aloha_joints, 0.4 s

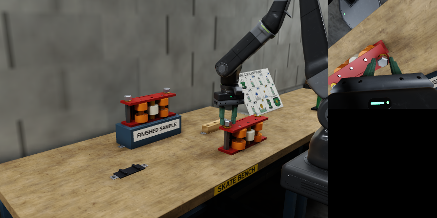R joints -19 28 107 0 45 -134, 440 59 129, 0 0 -100, 46 89 0, 39. Torso joints 510. Base. Camera -263 1031 504, 72 -64 -26, -67 -74 -1
[-0.325, 0.494, 1.865, -0.001, 0.785, -2.341, 0.35, 0.510, 0.000, 0.000, 0.000]

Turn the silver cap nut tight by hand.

[-0.325, 0.492, 1.865, -0.002, 0.788, -2.340, 0.00, 0.510, 0.000, 0.000, 0.000]
